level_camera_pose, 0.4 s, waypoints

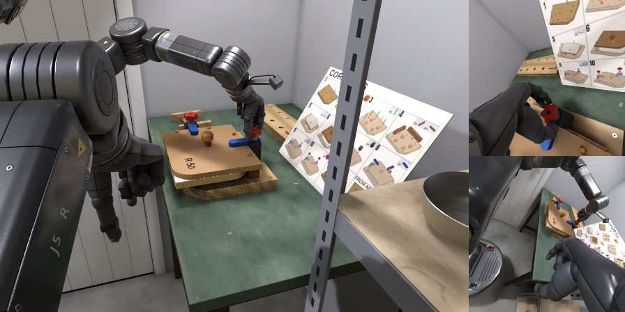R -142 268 346, 0 100 0, 3 0 100, 35, tips 15 12 124, 15 81 125, 6 43 75, -10 40 67, -21 39 59. L 52 368 848, 1 100 1, -41 1 -91, 43, tips 15 -17 124, 24 -75 126, 6 -75 125, -10 -40 66, -22 -39 59. Base. Camera 492, 0 47 88, 100 -1 0
R464567337500600500503500600035t500500500i500500500m500500500r500500500l500500500 L513592462501600501459501409043t500500500i500500500m500500500r500500500l500500500 B500500500

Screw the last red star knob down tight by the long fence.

Rl501499500 L513592462500600501459501409031t499494500i499504499m500508500
